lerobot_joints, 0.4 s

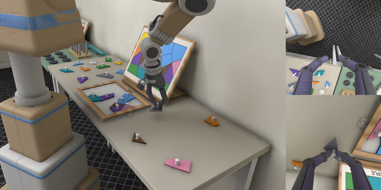R joints 71 74 -121 124 -40 -41 54, 233 -411 63, 20 -8 -98, 32 95 -1, 7, tips 0 -12 146, 0 11 146. L joints 105 70 -124 124 -71 -7 36, 270 410 172, 0 0 -100, 26 97 0, 25, tips 0 21 146, 0 -21 146. Torso joints 638. Base. Camera -551 -731 528, 80 39 -45, 45 -89 2
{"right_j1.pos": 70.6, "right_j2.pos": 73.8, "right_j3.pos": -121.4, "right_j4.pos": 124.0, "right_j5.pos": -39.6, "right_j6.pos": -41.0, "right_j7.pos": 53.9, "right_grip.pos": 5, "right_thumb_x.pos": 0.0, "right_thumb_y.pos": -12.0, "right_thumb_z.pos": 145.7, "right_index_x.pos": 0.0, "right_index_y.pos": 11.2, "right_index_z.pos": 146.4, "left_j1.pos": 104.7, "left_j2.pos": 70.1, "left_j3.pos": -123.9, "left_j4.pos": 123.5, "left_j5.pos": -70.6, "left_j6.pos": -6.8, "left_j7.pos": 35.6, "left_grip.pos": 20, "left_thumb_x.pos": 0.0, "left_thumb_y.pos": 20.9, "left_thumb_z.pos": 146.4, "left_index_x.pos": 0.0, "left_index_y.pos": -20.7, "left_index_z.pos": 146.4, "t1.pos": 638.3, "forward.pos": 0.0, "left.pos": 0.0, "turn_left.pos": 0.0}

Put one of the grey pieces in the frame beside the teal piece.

{"right_j1.pos": 69.9, "right_j2.pos": 42.6, "right_j3.pos": -123.1, "right_j4.pos": 131.0, "right_j5.pos": -70.2, "right_j6.pos": -51.3, "right_j7.pos": 124.6, "right_grip.pos": 0, "right_thumb_x.pos": 0.0, "right_thumb_y.pos": -9.8, "right_thumb_z.pos": 144.9, "right_index_x.pos": 0.0, "right_index_y.pos": 7.5, "right_index_z.pos": 145.0, "left_j1.pos": 104.6, "left_j2.pos": 70.2, "left_j3.pos": -124.0, "left_j4.pos": 123.5, "left_j5.pos": -70.4, "left_j6.pos": -6.9, "left_j7.pos": 35.5, "left_grip.pos": 20, "left_thumb_x.pos": 0.0, "left_thumb_y.pos": 20.8, "left_thumb_z.pos": 146.4, "left_index_x.pos": 0.0, "left_index_y.pos": -20.6, "left_index_z.pos": 146.7, "t1.pos": 639.0, "forward.pos": -0.1, "left.pos": -0.1, "turn_left.pos": 0.0}
